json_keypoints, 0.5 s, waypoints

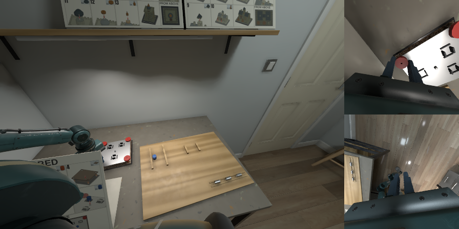R 286 -467 281, 0 -1 -100, -50 -86 1, 12. L 300 497 45, -1 0 -100, 98 -20 -1, 33. Base. Camera 112 29 588, 77 27 -58, 33 -94 0
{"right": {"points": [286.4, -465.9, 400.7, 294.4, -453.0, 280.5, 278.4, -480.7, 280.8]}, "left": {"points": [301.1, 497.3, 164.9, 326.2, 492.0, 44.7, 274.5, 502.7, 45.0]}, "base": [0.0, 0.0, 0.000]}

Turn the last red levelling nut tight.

{"right": {"points": [286.3, -466.0, 400.7, 294.3, -453.1, 280.6, 278.3, -480.8, 280.8]}, "left": {"points": [300.8, 496.6, 164.9, 306.8, 475.8, 44.7, 293.6, 518.5, 45.0]}, "base": [0.0, -0.1, 0.000]}
